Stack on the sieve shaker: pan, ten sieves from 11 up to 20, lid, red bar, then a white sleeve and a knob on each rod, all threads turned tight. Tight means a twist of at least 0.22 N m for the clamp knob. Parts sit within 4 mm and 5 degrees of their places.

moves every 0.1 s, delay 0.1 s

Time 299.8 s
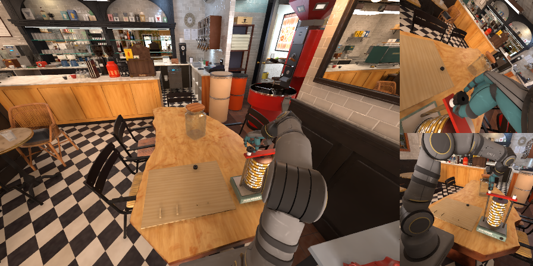C534 R560608379500600500443500582022t514515605i513564605m505537562e541557290

hold
R500500501t500502500i500498500
Rt500505500i500495500
hold
Rt500505500i500495500
Rt500499500i500495500
Rt500511498i501489498m500500499
Rt502524493i503477492m500500497
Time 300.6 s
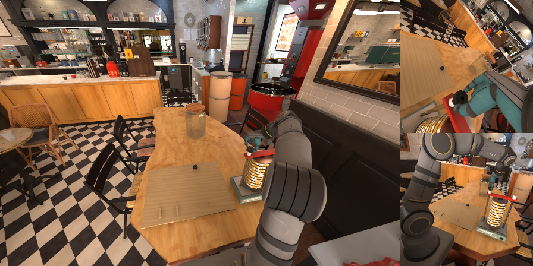C534 R560608379500600500443500582016t513518605i513558606m505537562e541558290

Rt503535486i505468485
R500500500500501500500m500500497
R500499500500508500500t504535485i505468485m500500497
R500499500500517500500
R500499500500525500500m500500497
R500500501500528500500
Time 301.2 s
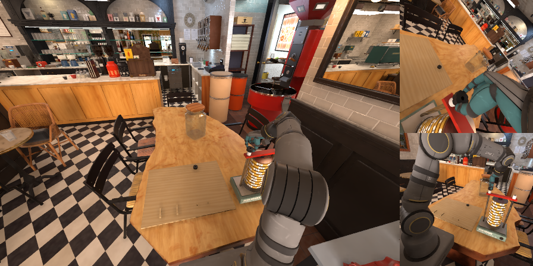C534 R560608379500600500457500590014t510520604i514558605m505537557e539556287

R500500501500529500500
R501499501500528500500t509534485m500500498
R501499501500528500500
R501499501500528500500
R501499501500528500500t510534485m500501498
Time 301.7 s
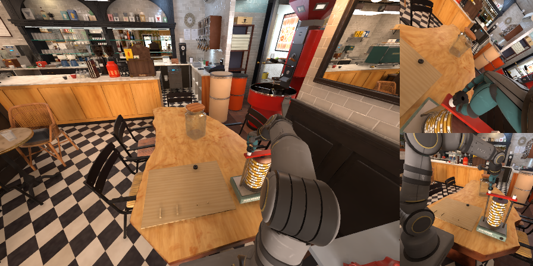C534 R560608379500600500497500600014t509520604i515558605m505537554e536554281

R501499501500528500500
R500499501500529500500
R500499500500529500500
R501499500500529500500t512534485
R501499500500528500500
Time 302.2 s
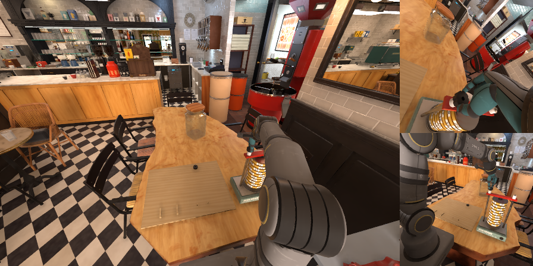C534 R560608379500600500533500594014t507521604i515558605m505538552e535554278

R501499500500524500500t515534485
R501499500500518499500
R501499500500513500500
R501499500500511500500t516535484i503468484
R500500500500498500500
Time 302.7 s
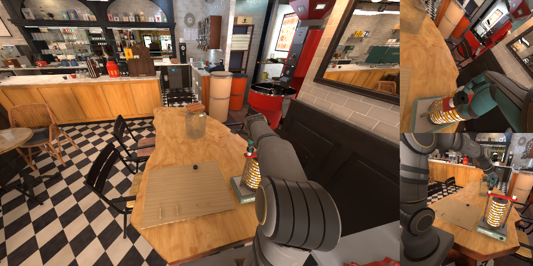C534 R560608379500600500559500580014t507521604i516558605m505538552e533554279

Rt517535484
hold
Rt517535483i504468485
hold
Rt512526491i502476491
Rt504508499i500493499
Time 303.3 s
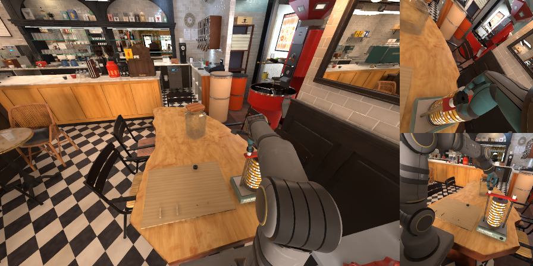C534 R560608379500600501555499584015t508520604i513558605m505538552e534554279

Rt500499500i500501500
Rt501499500i501501500
R501500500t501498500i500501500
Rt501498500i500502500
Rt502492500i499506500m500499502
Rt504490500i499511499m500499505
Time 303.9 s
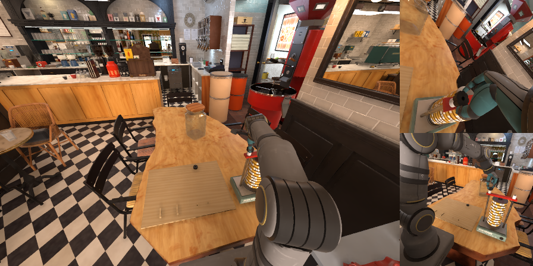C534 R560608379500600500556500583021t508516604i514562606m505538553e534554279

Rt504493500m500498506
Rt503497500i499503500m500499506
R500497501t502500500i499499500m500500505
R498488502
R492480505m500501502
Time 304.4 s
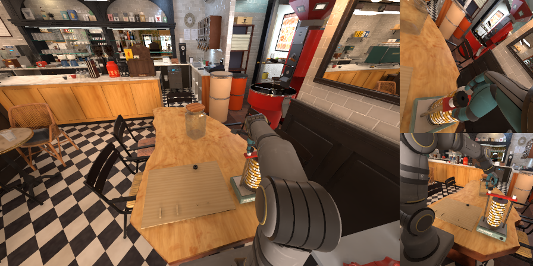C534 R560608379500600500556500583031t512509604i513569605m505536561e534554279

R477482516500499500500
R463494525500497500500m500500501
R456515531500494500500
R457533530500492500500
R461545528500490500500
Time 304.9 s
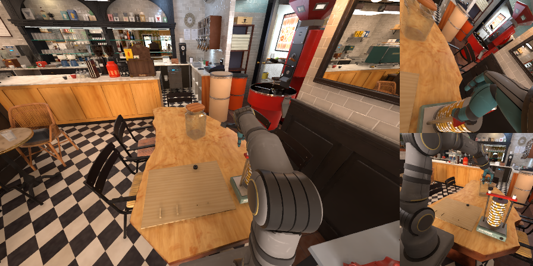C534 R546607388500600500551500586030t513510604i513569605m505536562e531556286

R463549526500489500500
R464550525500487501500
R464551524501487501500
R464551524501486501500
R464551525501486500500
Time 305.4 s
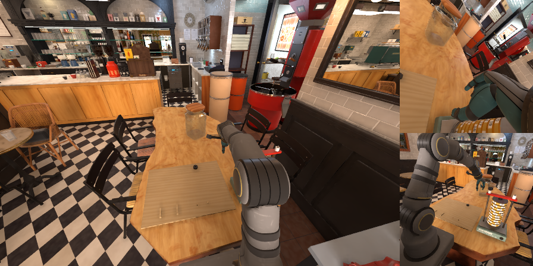C534 R532627398500600500537500593030t513510604i513569605m505536562e529559296

R464550525500485500500
R465551525500486500500
R464551525501486501500
R465551525501486501500
R464550525501486500500
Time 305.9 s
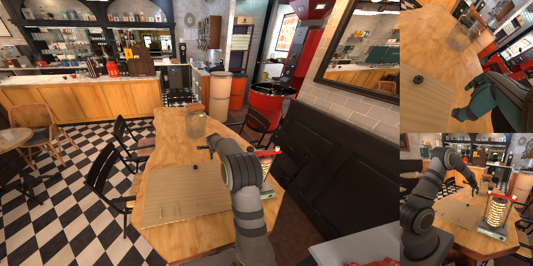C534 R515651410500600500515500599030t513510604i513569605m505536562e524572313

R465550525501487500500
R464550524501488500500
R465550524501490501500
R466549524501491501500
R468547523501493500500
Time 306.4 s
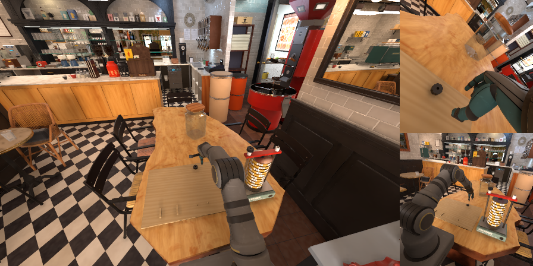C534 R500672420500600500498500600030t513510604i513569605m505536562e520591325

R474539518501495500500
R482529513
R492516507
hold
R500501501
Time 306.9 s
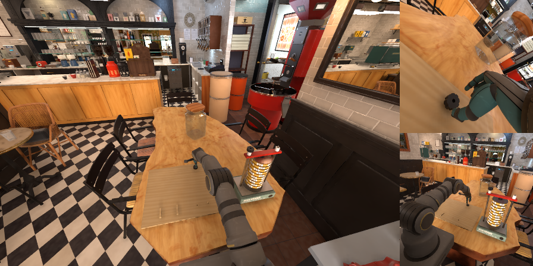C534 R492684425500600500493500600030t513510604i513569605m505536562e517606330

hold
hold
R500502499
R499505497
R498510497
R499513498
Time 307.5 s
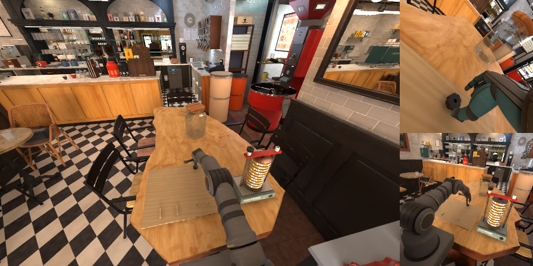C534 R492686425500600501493499600030t513510604i513569605m505536562e516607330

R500515499
R500515499
R500510500
hold
R501501500
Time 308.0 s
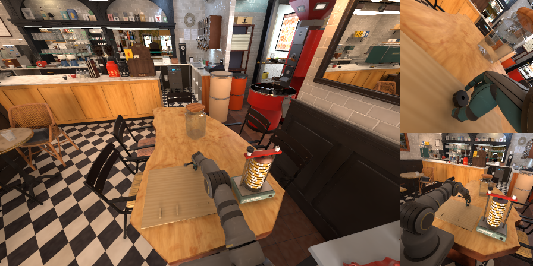C534 R491691424500600501493499600030t513510604i513569605m505536562e516610330

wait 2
Rt500503500i500497500
Rt500505500i500495500
Rt500505500i500495500
Rt500504500i500495500
Rt500504500i500495500
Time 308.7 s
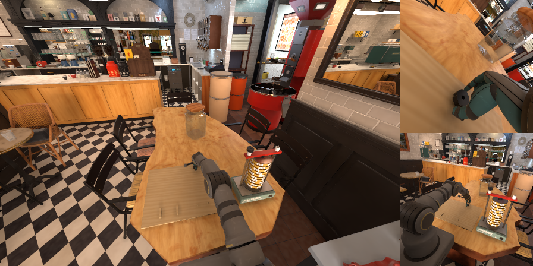C534 R491691424500600501493499600024t513514604i513564605m505536562e516610330

Rt500504500i500495500
Rt500504500i500495500
Rt500504500i500495500
Rt500499500i500499500
Rt500505499i500494499m500500499
Rt501512498i502488497m500500497
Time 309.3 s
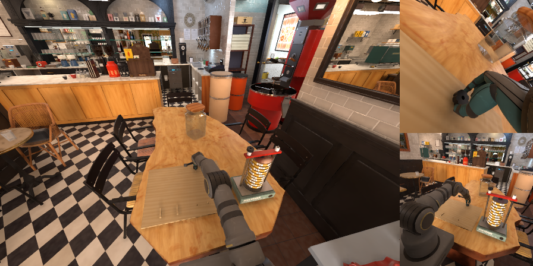C534 R491691424500600501493499600018t513517604i513559606m505536562e516610330

Rt501517496i502484495
R500498500m500500497
R500488500t501517496i502484496m500500497
R502474499
R510458496m500500497
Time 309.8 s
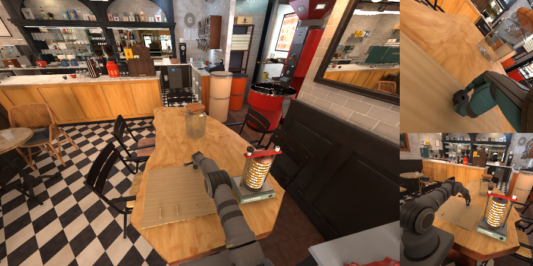C534 R491689424500600501493499600015t513519604i513557605m505536558e516610330

R521448493500499500500i502484495
R533445488499498500500
R541446485499497500500m500500498
R546448483499496500500
R548449482500496500500
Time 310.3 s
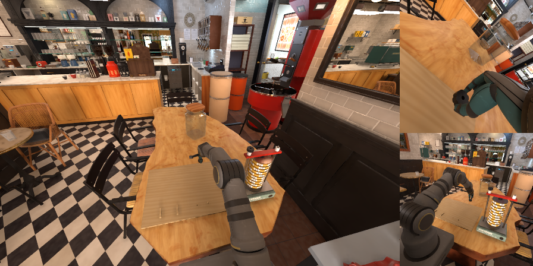C534 R504666420500600501490499600015t512519604i513557605m505537554e526586324

R548450482499496500500t502517496m500501498
R548450482499496500500
R548450482499496500500
R548450483499496500500
R548450483499496500500
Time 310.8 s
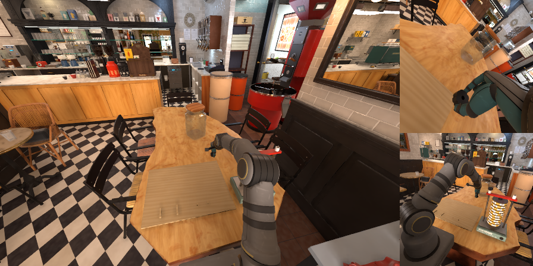C534 R524645412500600501485499599016t513519604i513557605m505537553e541572313

R548450483499495500500
R548450482500495500500e527486474
R548450482500495500500
R548450483500496500500
R548450483499496500500
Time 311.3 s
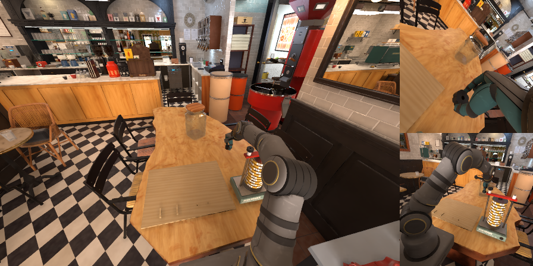C534 R544624405501600501478499598016t513519604i513557605m505537553e551566302

R549452483499496501500
R552456481499495501500
R556464480
R560473478500496500500
R563484477500497500500
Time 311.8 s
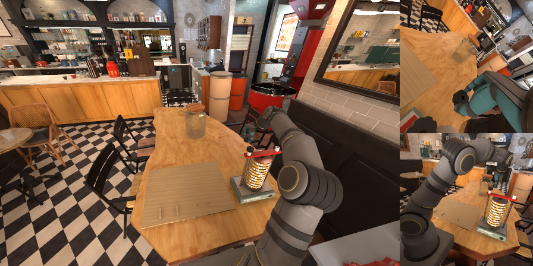C534 R564607397500600500473500596016t513519604i513557605m505537553e556565297

R565492477500496500500
R565497477
R562500478499498500500
R550503482
R535506487
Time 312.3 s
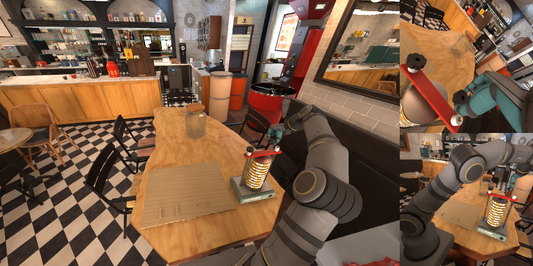C534 R593604387500600500469499595016t513519604i513557605m505537553e567571295

R519505493
hold
hold
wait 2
R499500502501499500500
R499500504
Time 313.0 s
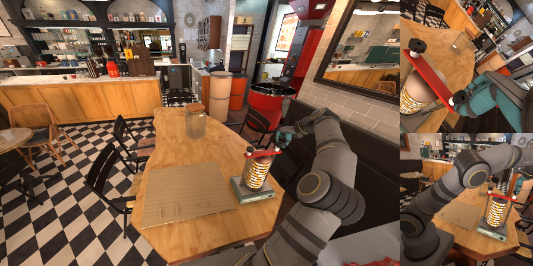C534 R598606385500600500469500595016t513519604i513557605m505537553e569572295

R500501506502500500500
R500501507502500499500
hold
R499502503501500500500
R499503502
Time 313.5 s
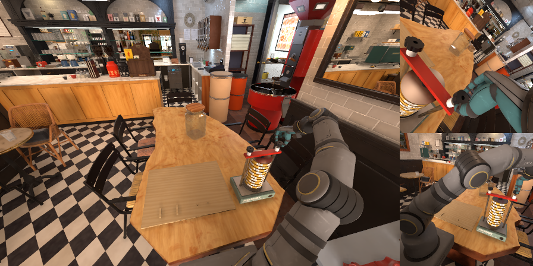C534 R598606387501600502468498595016t513519604i513557605m505537553e569573296

R500505501
R500505501
hold
hold
hold
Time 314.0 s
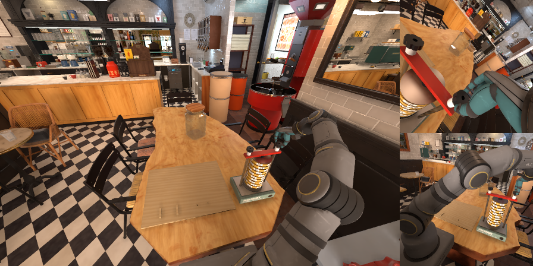C534 R598608387500600503468497595016t513518604i513557605m505537553e570573296

Rt503517496i502485496
R499501501500510500500
R500501501500529501500
R500501500500546501500
R500501500501556501500
R500501500501559501500
R500501500501560501500
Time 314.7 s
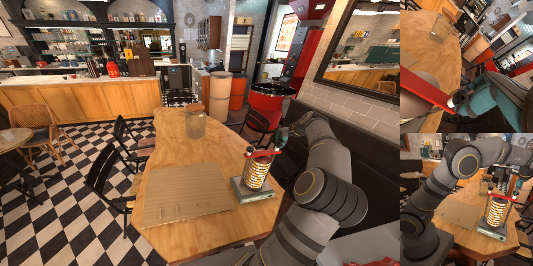C534 R599608387500600502519498598016t512519604i513557605m505537553e557563292

R500501500501560502500
R500501500500560501500
R500501500500560501500e485509526
R500501500500560501500
R500501500500550500500
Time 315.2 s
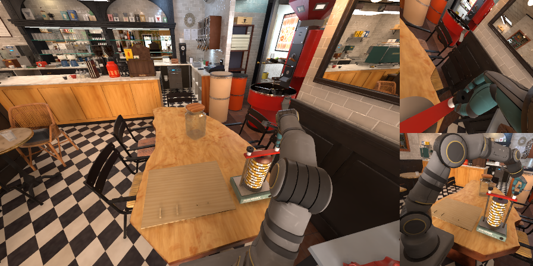C534 R599608387499600503587499549016t513519604i513557606m505537553e548563299

R500500501500531499500
hold
hold
R500501500500501500500
hold
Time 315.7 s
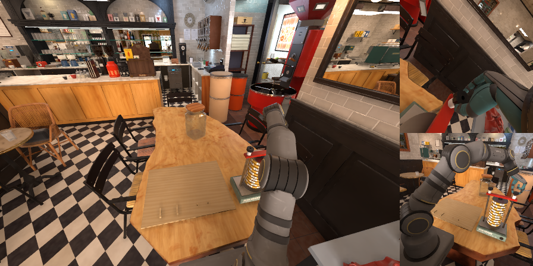C534 R599608387501600503599499515016t512519604i513557606m505537553e547567305

Rt504517495
hold
hold
Rt503512497i501489497
Rt500503500i500497500
